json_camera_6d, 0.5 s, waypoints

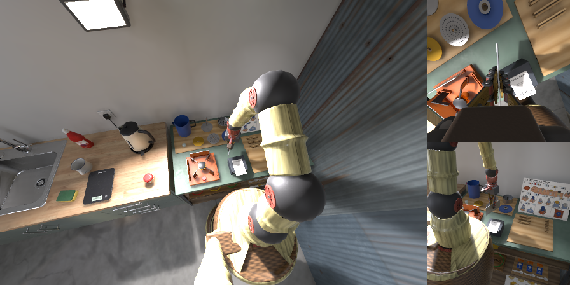R 116 35 997, 1 49 87, 97 22 -14, 2. Base. Camera 1899, 0 -50 -87
{"arm": {"position": [0.116, 0.035, 0.997], "rotation": [0.261, -0.841, 0.474, 0.965, 0.222, -0.137], "gripper": 0.002}, "base": [0.000, 0.000, 0.000]}

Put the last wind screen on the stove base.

{"arm": {"position": [0.036, 0.102, 0.978], "rotation": [-0.142, -0.857, 0.496, 0.990, -0.127, 0.063], "gripper": 0.000}, "base": [0.000, 0.000, 0.000]}
